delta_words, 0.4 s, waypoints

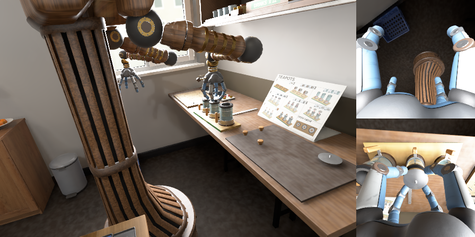R 203 411 1265, 1 100 0, 41 0 91, 64, tips 0 -42 178, 43 0 178, 0 41 179, -41 0 179. L -446 361 1602, 0 100 0, 81 0 59, 195, tips 0 110 179, 110 0 179, 0 -110 179, -110 0 179. Base. Camera 570, -5 39 92, 99 12 0

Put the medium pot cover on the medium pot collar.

R right 1 near 2 tipaway 0 close 15t500508497i489500496m500488496r512499496 L right 0 B500500500
